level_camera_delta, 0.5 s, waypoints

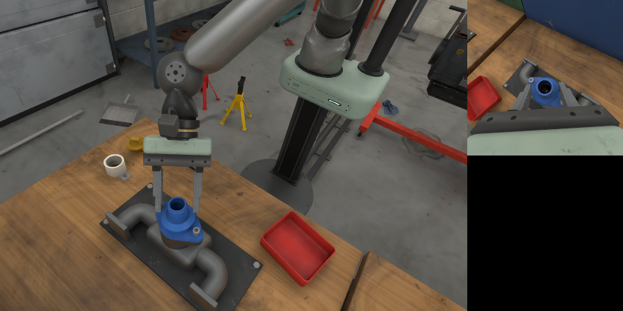R -53 428 271, 4 77 -63, -100 0 -5, 54. Base. Camera 583, 8 73 68, 99 -11 0

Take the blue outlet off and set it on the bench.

R500504496500500500460 B500500500
